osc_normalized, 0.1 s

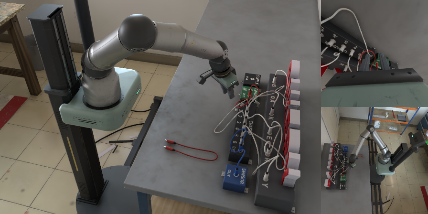R 516 130 929, 23 23 -94, -71 70 0, 28. Base. Camera 589 -947 1764, -24 72 -65, 96 28 -4

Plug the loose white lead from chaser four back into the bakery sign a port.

[-0.004, -0.076, -0.042, 0.021, -0.016, 0.090, 0.49, 0.000, 0.000, 0.000]
